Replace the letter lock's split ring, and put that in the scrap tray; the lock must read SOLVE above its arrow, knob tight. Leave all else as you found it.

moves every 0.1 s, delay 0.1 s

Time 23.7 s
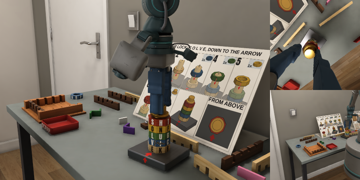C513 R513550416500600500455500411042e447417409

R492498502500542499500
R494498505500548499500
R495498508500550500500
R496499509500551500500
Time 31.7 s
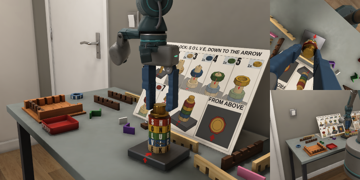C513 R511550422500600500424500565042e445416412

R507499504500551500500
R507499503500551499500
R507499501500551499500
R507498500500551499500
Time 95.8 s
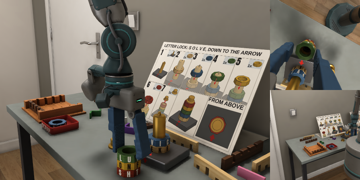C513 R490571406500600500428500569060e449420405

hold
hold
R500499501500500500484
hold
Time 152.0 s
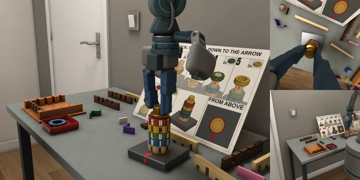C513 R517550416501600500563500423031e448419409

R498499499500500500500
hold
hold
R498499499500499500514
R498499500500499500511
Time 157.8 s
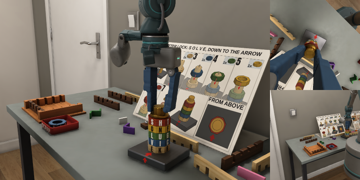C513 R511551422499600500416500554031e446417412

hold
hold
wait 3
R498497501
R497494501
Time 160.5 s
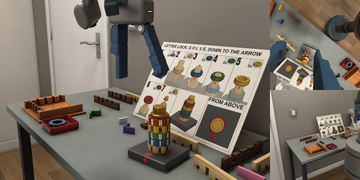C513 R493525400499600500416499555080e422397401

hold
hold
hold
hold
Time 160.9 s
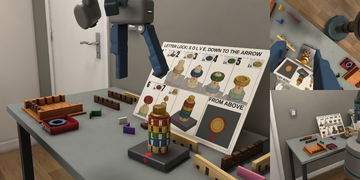C513 R493525400499600500416499555080e422397401

done
